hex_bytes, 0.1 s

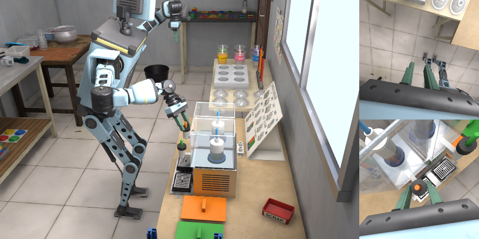R -1 880 1468, 40 86 -30, -60 0 -80, 39. L -44 690 2255, 0 100 0, -13 0 -99, 25. Base. Camera 1109, -2 50 87, 100 3 0

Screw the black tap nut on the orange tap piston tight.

8047F38036B2803A40B35800800800800800800C50800800800
